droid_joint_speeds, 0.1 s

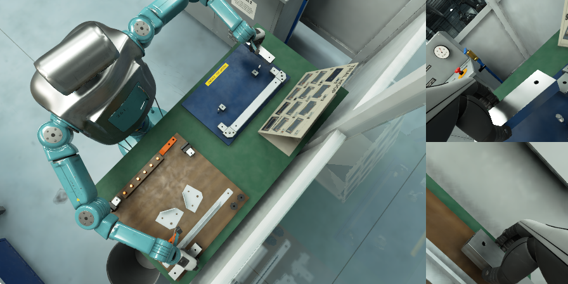R joints 72 37 -61 52 52 -52 24, 692 -376 37, 0 0 -100, 99 -15 0, 34, tips 15 22 124, 21 71 125, 4 71 126. L joints 72 88 -73 101 50 -85 100, 416 603 108, 0 0 -100, -15 -99 0, 34, tips 14 -22 124, 20 -71 125, 3 -72 125. Torso joints 283. Base. Camera 646 -130 1201, -12 19 -97, 84 55 0

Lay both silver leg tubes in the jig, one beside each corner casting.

[0.08, 0.35, -0.06, 1.02, 0.05, -0.45, 0.27, 0.80, 0.000, 0.000, 0.000, 0.000, 0.000, 0.000, 0.000, 0.000, 0.000, -0.29, -0.13, -0.20, -0.14, -0.17, 0.37, 0.30, 0.80, 0.000, 0.000, 0.000, 0.000, 0.000, 0.000, 0.000, 0.000, 0.000, 0.000, 0.000, 0.000, 0.00]
